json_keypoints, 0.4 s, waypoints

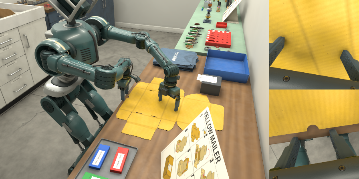R 315 4 12, -2 0 -100, 6 -100 0, 59. L 576 4 15, 0 0 -100, 86 -51 0, 110. Base. Camera 737 -983 746, -29 79 -54, 94 34 0
{"right": {"points": [317.8, 4.7, 132.2, 312.9, 44.0, 12.2, 317.6, -35.1, 12.2]}, "left": {"points": [575.7, 4.0, 134.8, 631.7, -29.1, 14.9, 520.0, 37.2, 14.8]}, "base": [0.0, 0.0, 0.000]}

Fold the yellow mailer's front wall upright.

{"right": {"points": [329.1, 5.4, 130.1, 324.1, 44.1, 9.9, 328.8, -35.4, 10.5]}, "left": {"points": [575.3, 5.4, 118.8, 632.1, -28.3, -0.6, 520.4, 38.2, -1.7]}, "base": [-0.2, 0.0, 0.000]}
